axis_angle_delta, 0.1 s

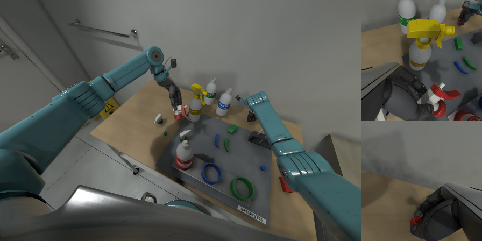R 637 -294 858, 2 2 -100, 60 -80 0, 9, tips 15 32 124, 21 58 125, 4 55 125. L 505 109 1002, -71 -32 -62, -70 28 66, 13, tips 15 -31 124, 21 -60 125, 4 -58 125. Base. Camera 129 15 1397, 61 12 -78, 20 -98 0

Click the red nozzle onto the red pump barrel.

right position: -1.7 2.6 2.5; rotation: 0.66 -0.52 0.55 5.5; gripper: 0.0; thumb: 0.2 1.2 -0.4; index: -0.1 -0.8 -0.3; middle: 0.0 -0.3 -0.2
left position: -0.5 -0.5 -0.8; rotation: -0.50 -0.83 -0.24 8.4; gripper: 0.0; thumb: 0.1 -1.7 -0.5; index: 0.0 0.9 -0.4; middle: 0.0 0.7 -0.3
